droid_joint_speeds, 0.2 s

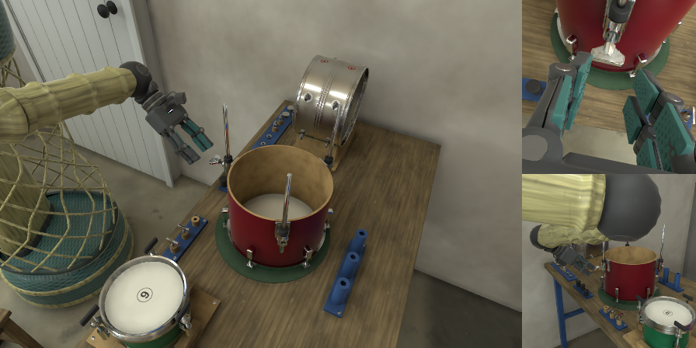R joints 75 52 77 116 23 82 -69, 752 -276 954, 64 -34 -69, -50 -86 -5, 44. Torso joints 821. Base. Camera 904 -971 1556, 2 71 -70, 100 0 2

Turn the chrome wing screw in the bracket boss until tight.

[0.04, -0.01, -0.02, -0.01, 0.09, 0.01, -0.13, 0.61, 0.000, 0.000, 0.000, 0.00]
